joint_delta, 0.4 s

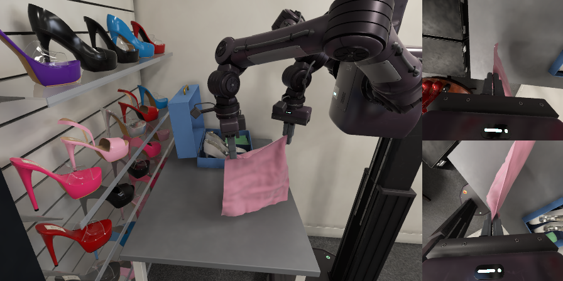R joints 120 -10 -99 101 -73 29 136, 306 116 297, -3 -7 -100, 91 -41 0, 2. L joints 126 40 -129 96 -79 33 145, 476 258 298, -17 -3 -98, 15 -99 0, 2. Torso joints 810. Base. Camera 436 890 629, 15 -90 -42, -98 -18 2

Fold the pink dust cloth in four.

R517523459519543506494498 L476468508475516497516498 T498 B500500500
